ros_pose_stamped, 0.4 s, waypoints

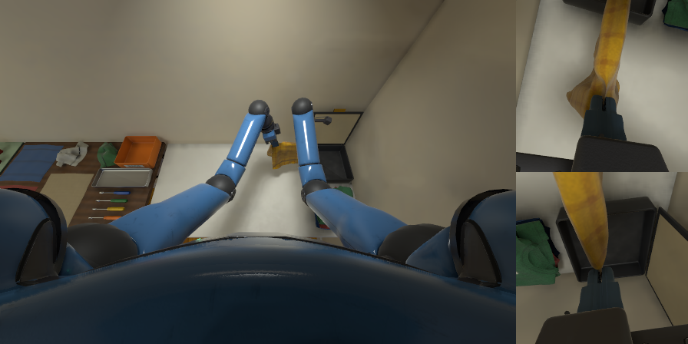R 601 -244 285, 2 -36 -93, 100 8 0, 2. L 589 -81 284, 2 -35 -93, -100 -8 1, 2. Base. Head 0 63. Camera 94 0 955, 45 0 -89, 0 -100 0
right_pose: {position: {x: 0.6012, y: -0.2438, z: 0.2852}, orientation: {x: 0.668, y: 0.721, z: -0.128, w: 0.135}}
right_gripper: {position: 0.0024}
left_pose: {position: {x: 0.5891, y: -0.0809, z: 0.2845}, orientation: {x: 0.723, y: -0.667, z: 0.131, w: 0.125}}
left_gripper: {position: 0.0020}
base: {forward: 0.0000, left: 0.0000, turn_left: 0.000}
head: {pan: 0.003, tilt: 1.098}

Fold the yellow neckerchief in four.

right_pose: {position: {x: 0.5961, y: -0.2784, z: 0.2852}, orientation: {x: 0.694, y: 0.693, z: -0.138, w: 0.139}}
right_gripper: {position: 0.0000}
left_pose: {position: {x: 0.5979, y: -0.1162, z: 0.2857}, orientation: {x: 0.698, y: -0.692, z: 0.127, w: 0.132}}
left_gripper: {position: 0.0000}
base: {forward: -0.0001, left: 0.0000, turn_left: 0.000}
